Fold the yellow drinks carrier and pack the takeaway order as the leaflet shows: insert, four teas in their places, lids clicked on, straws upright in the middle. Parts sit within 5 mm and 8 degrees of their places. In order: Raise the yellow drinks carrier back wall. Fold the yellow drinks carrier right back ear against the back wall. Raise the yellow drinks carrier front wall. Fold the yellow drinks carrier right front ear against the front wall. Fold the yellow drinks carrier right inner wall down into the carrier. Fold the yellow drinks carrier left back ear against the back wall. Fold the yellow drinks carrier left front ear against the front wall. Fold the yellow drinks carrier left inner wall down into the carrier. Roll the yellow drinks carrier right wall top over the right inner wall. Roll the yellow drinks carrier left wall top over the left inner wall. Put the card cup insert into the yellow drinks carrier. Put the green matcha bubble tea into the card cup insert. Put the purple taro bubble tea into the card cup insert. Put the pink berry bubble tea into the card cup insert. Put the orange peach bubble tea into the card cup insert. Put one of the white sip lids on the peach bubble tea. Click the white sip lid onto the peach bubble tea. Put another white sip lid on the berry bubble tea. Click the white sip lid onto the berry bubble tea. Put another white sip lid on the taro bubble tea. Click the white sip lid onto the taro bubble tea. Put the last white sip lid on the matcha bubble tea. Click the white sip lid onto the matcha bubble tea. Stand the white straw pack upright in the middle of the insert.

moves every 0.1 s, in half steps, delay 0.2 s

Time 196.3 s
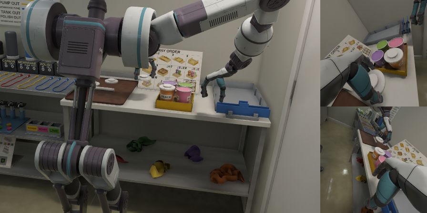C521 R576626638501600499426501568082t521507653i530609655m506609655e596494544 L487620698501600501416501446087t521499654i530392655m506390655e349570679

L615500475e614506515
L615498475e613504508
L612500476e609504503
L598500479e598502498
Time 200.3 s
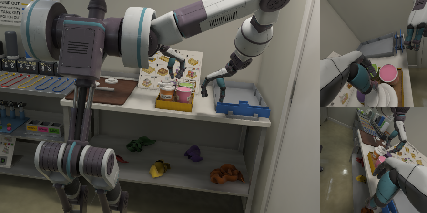C521 R576626638500600499426501568082t521507653i530609655m506609655e596495544 L529616689502600498411501454017t521461653i530423655m506423654e388570684

L473500505492518497500t500512500i500489500m500489500
L472502506492518497500t500512500i500489500m500489500e469500500
L472502506492516497500t500512500i500489500m500489500
L472504506492516497500t500512500i500489500m500489500
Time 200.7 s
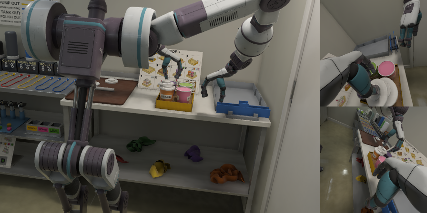C521 R576626638500600499426501568082t521507653i530609655m506609655e596495544 L524616689504600493406501465044t521474653i530410655m506409654e381571684

L473502505492518497500t500511500i500489500m500489500
L479502503494514498500t500511500i500489500m500489500
Lt501511500i500489500m500489500
Lt501511500i500490500m500490500
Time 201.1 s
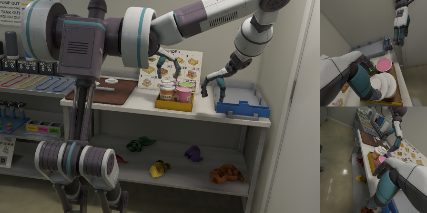C521 R576626639500600499426501568082t521507653i530609655m506609655e596495544 L518617690505599488402502479076t521490653i530394655m506394655e375572684

Li500493500m500493500
L500500500500500500500
L500504500500502500500
L500512500501504498500
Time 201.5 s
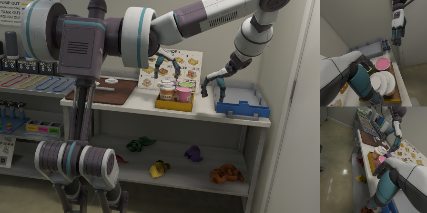C521 R576626639500600499426501568082t521507653i530609655m506609655e596495544 L516617691505599486402502481102t522504653i530381655m506381655e374573684

L501518498501506498500
L501522498501508498500
L501524498
L501530498
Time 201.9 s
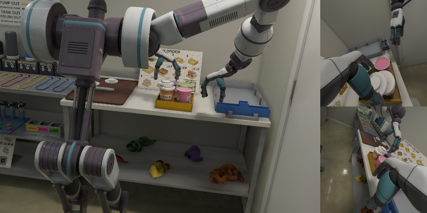C521 R576626639500600499426501568082t521507653i530609655m506609655e596495544 L516619690505599486401503484104t522505653i530380655m506380655e374575683

L500532500
L500530500
L500522500
L500512500500502500500
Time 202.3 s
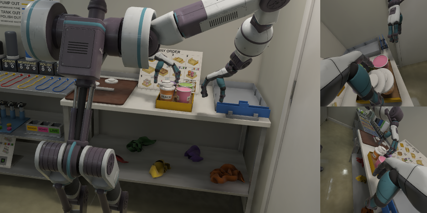C521 R576626639500600499426501568082t521507653i530609655m506609655e596495544 L517625690505599486401503486104t522505653i530380655m506380655e374578682

Le499492502
L500500500500500500500
Lt500496500i500503500m500503500
Lt500494500i500504500m500505500
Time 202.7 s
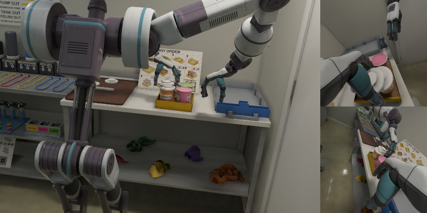C521 R576626639500600499426501568082t521507653i530609655m506609655e596495544 L517628690505599486401503487104t522505653i530380655m506380655e375579682

Li500504500
Lt499495500i500504500m500505500
Lt499495500i500504500m500505500
Lt500495500i500504500m500505500
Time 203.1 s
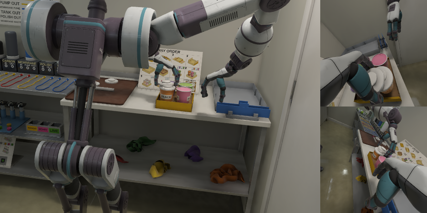C521 R576626639500600499426501568082t521507653i530609655m506609655e596495544 L517627690505599486401503487095t522499653i530384655m506384655e374579682

Lt500500501i500504500m500499500
Lt500501500i500504500m500499500
Lt500497500i499500500m500501500
Lt500492500i500501500m500502500
Lt500490500i500503500m500503499
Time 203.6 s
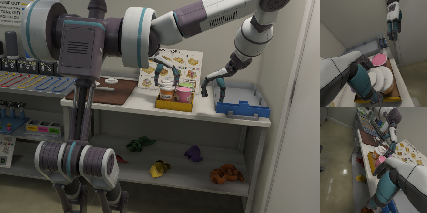C521 R576626639500600499426501568082t521507653i530609655m506609655e596495544 L517627690505599486401503487090t521498654i530389655m506386655e374579682

Lm500503500
Li500505501m500504500
hold
hold
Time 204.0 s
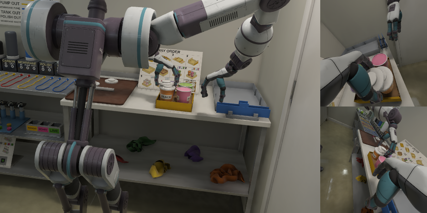C521 R576626639500600499426501568082t521507653i530609655m506609655e596495544 L517627690505599486401503487088t521495653i530388654m506386654e374579682

hold
hold
hold
L499500502
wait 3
L500490500
L500480500500496500500
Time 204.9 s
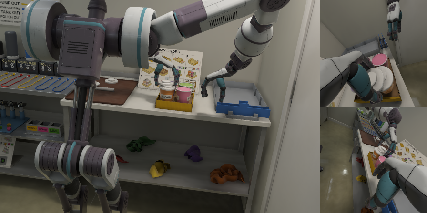C521 R576626639500600499426501568082t521507653i530609655m506609655e596495544 L517627690505599486401503487088t521496653i530388655m506386655e374579682

L503464499503490502500
L507458497505482503500
L523464493508474503500
L539482491510470504500
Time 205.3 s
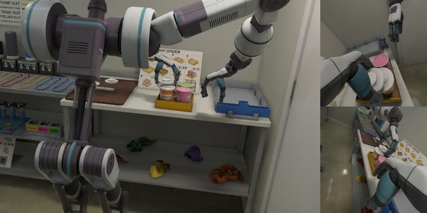C521 R576626639500600499426501568082t521507653i530609655m506609655e596495544 L517624691505599487401503483088t521496653i530388655m506386655e374577683

L551492490510470506500
L556496490511468505500e565480506
L557500489511466505500
L551500490511468505500
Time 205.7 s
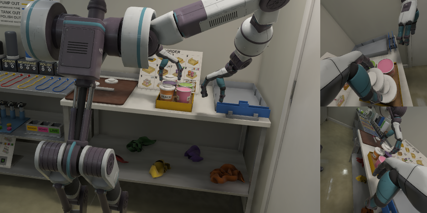C521 R576626638500600499426501568082t521507653i530609655m506609655e596495544 L523619689504600493406501465088t521496653i530388655m506386655e381572684

L535498494508480503500
hold
hold
hold
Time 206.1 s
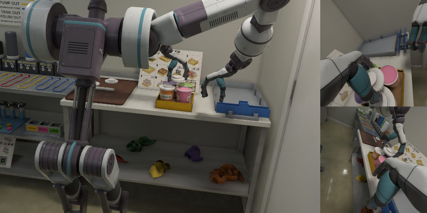C521 R577626638500600499426501568082t521507653i530609655m506609655e596494544 L533619688501600500415501447088t521496653i530388655m506386655e394570684

L500500500
L505500496
L518506483
L535514468
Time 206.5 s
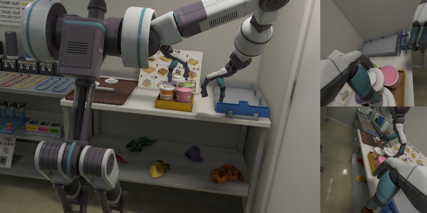C521 R576626639500600499426501568082t521507653i530609655m506609655e596495544 L533619688502600501416502446088t521496653i530388655m506386655e394570684

L543518458e546508491
L544518459e546506491
L533520471
L519526481
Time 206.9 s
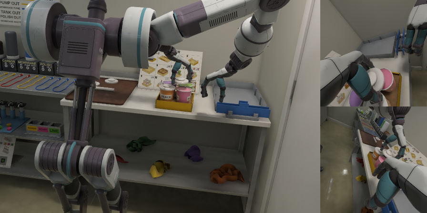C521 R576626639500600499426501568082t521507653i530609655m506609655e596495544 L539621683501600501416501446088t521496653i530388655m506386655e400572683

L507526493
L501526498
L500524500
L500518500t500494501i500503500m500503500
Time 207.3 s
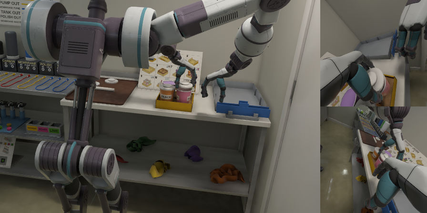C521 R577626639500600499426501568082t521507653i530609655m506609655e596495544 L543626678501600501416501446088t521496653i530388655m506386655e405574682

L498512499t500498500i500501500m500501500
Lt500501500i500499500m500499500
hold
Li500499500m500499500
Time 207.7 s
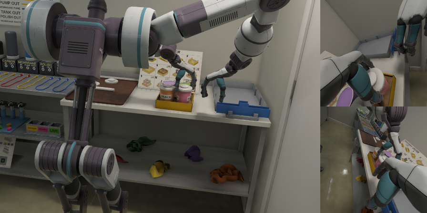C521 R576626639500600499426501568082t521507653i530609655m506609655e596495544 L543630678501600501416502446088t521496653i530388655m506386655e405577681

Lt500501500i500499500m500499500
Lt500502500i500498500m500498500
hold
Lt500502500m500499500
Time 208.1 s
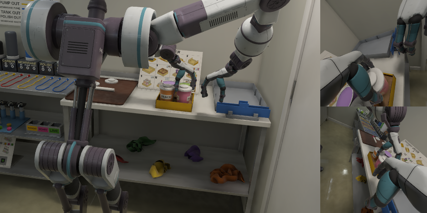C521 R576626639500600499426501568082t521507653i530609655m506609655e596495544 L543630678502600501416502446091t521498653i530387655m505385655e405577681

hold
hold
L497470498499500502500t500503500i500497500m500498500
L488442493497500505500t500502500i500498500m500499500e500458512
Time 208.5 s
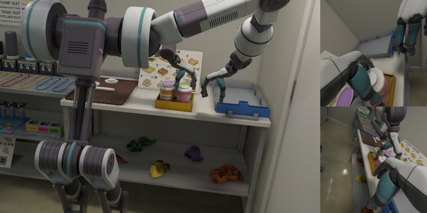C521 R576626639500600499426501568082t521507653i530609655m506609655e596495544 L543630678501600501416502446095t521500653i530385655m505383655e405577681

L465438480491500514500t500502500m500499500e494446513
L445462468486498522500e491456511
L446486469486500522500
L462508478489500517500i500499499
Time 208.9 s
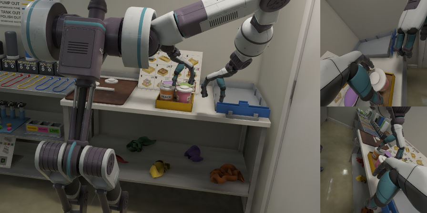C521 R576626639500600499426501568082t521507653i530609655m506609655e596495544 L538621675495600497416494446099t521502653i530383655m505382655e404570683

L482524491494500510500t500499500
L495530497
L500532500
L498538499
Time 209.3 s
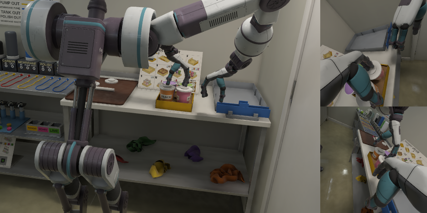C521 R576626639500600499426501568082t521507653i530609655m506609655e596495544 L531622671486599491417484447099t521502653i530383654m505382654e402568683

L497536498
L498534499m501498501
Li500499501
Li500498501m501498502
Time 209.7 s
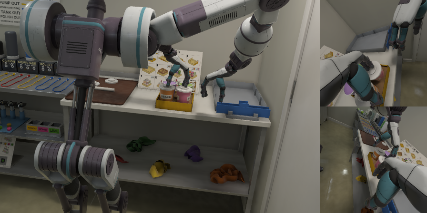C521 R576626638501600500426501568082t521507653i530609655m506609655e596495544 L531623671490599493417488446098t521502653i530383654m505383653e401570683

hold
Lm501498502
hold
L499516502m502497502
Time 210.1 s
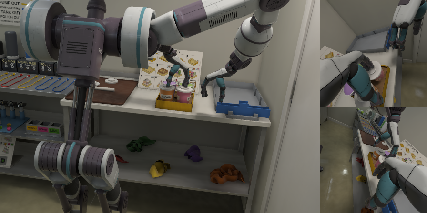C521 R576626638501600500426501568082t521507653i530609655m506609655e596495544 L531623671491599494416489446098t521502653i530383655m505383654e400571683

L499490502m502498502
L493472512t500502500i500496499m502496502e506468506
L478464527496502507500i500498499
L453470548499504502500i500500499m499500499
L432484566498506499500i500501500
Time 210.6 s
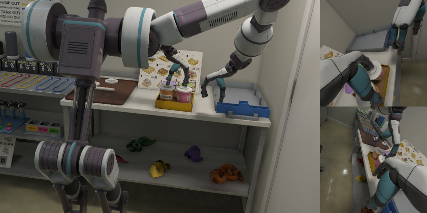C521 R577627639500600499426501568082t521507653i530609655m506609655e596495544 L531620672487599492417485447101t521502653i530381655m507380656e401568684

L422494583499506497500
L421500587499508497500e411498503
L422502586501508498500e413496499
L424502582501506498500e418498495
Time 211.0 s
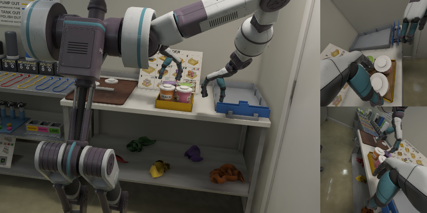C521 R576626638500600500426501568082t521507653i530609655m506609655e596495544 L519616684488599492415485450102t521504653i530381654m506380655e388566685

L423506581502506497500e422504493
L422510583502506497500e425506491
L422516583500506496500e429510488
L424520582500506496500
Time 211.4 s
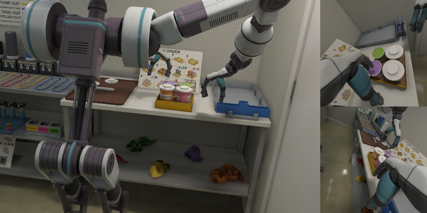C521 R577626639500600500426500568082t521507653i530609655m506609655e596495544 L503617702489599494412488454102t521504653i530381654m506380655e371566685

L423526581501506498500
L424530580501506498500
L425528581502506497500
L425530581502506497500e457512485
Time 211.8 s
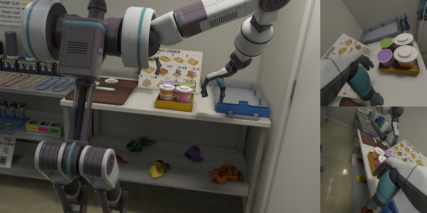C521 R576626639500600500426501568082t521507653i530609655m506609655e596495544 L487620718492600495410490458102t521504653i530381654m506380655e357568682

L425530581502506497500e464510486
L425530581502506497500e470512488
L423530581502506497500e474516488
L424528580502508497500e482516491
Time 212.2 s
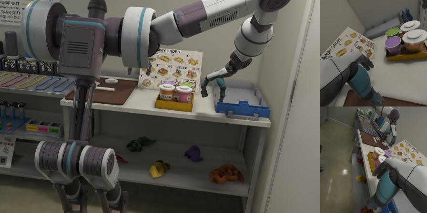C521 R576626639500600500426501568082t521507653i530609655m506609655e596495544 L472626735494600497408493462102t521504653i530381654m506380655e348571679

L424528580502508497500e488516493
L425530581502506497500e496516495
L424528582502506497500e504514498
L425530581501506498500
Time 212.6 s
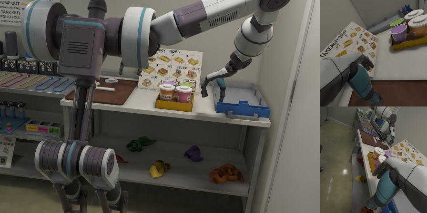C521 R576626639500600499426501568082t521507653i530609655m506609655e596495544 L457632752497600498406496467102t521504653i530381654m506380655e344575677

L425530581501506498500
L425530581502506497500
L425530581502506497500
L425530581503506499500
